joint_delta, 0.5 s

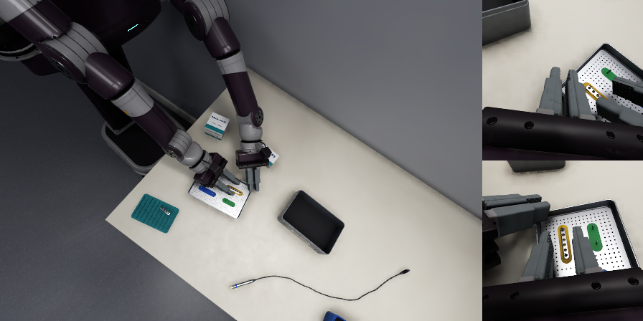R joints -13 51 64 24 -10 -13 -172, 685 -36 31, 79 22 -58, 27 -96 0, 28. L joints -7 90 -12 59 107 26 53, 735 11 31, 65 -50 -57, -61 -79 0, 10. Torso joints 763. Camera 742 -214 726, -13 35 -93, 73 66 15

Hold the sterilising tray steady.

R499512508476501504500500 L499495500505500498502498 T496
